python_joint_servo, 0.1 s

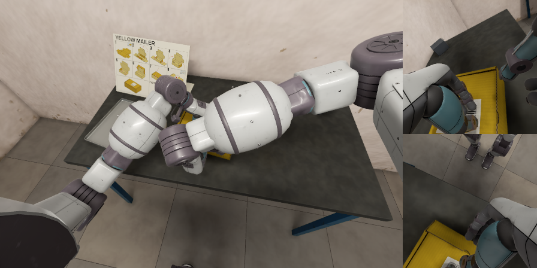R joints 96 11 -115 123 51 -84 -52, 475 77 935, 86 -11 -50, -49 8 -87, 31, tips 22 32 153, 29 84 155, 6 84 155. L joints 31 24 -22 108 53 -85 -33, 592 94 889, -1 1 -100, -39 92 1, 11, tips 21 -43 153, 30 -74 155, 5 -74 155. Torso joints 548. Base. Head 11 54. Camera 127 15 1517, 57 12 -81, 20 -98 0
right.servo_j([1.678, 0.199, -2.014, 2.142, 0.883, -1.472, -0.911])
right.gripper.move(0.031)
right.move_thumb(0.022, 0.032, 0.153)
right.move_index(0.029, 0.084, 0.155)
right.move_middle(0.006, 0.084, 0.155)
left.servo_j([0.541, 0.425, -0.387, 1.885, 0.931, -1.480, -0.583])
left.gripper.move(0.011)
left.move_thumb(0.021, -0.043, 0.153)
left.move_index(0.030, -0.074, 0.155)
left.move_middle(0.005, -0.074, 0.155)
torso.move(0.548)
base.move(0.000, 0.000, 0.000)
head.move(0.200, 0.950)

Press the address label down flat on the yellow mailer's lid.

right.servo_j([1.677, 0.198, -2.015, 2.141, 0.883, -1.470, -0.911])
right.move_thumb(0.021, 0.032, 0.153)
right.move_index(0.030, 0.084, 0.155)
right.move_middle(0.006, 0.084, 0.154)
left.servo_j([0.541, 0.426, -0.389, 1.884, 0.930, -1.481, -0.582])
left.gripper.move(0.006)
left.move_thumb(0.022, -0.046, 0.152)
left.move_index(0.030, -0.070, 0.154)
left.move_middle(0.005, -0.072, 0.155)
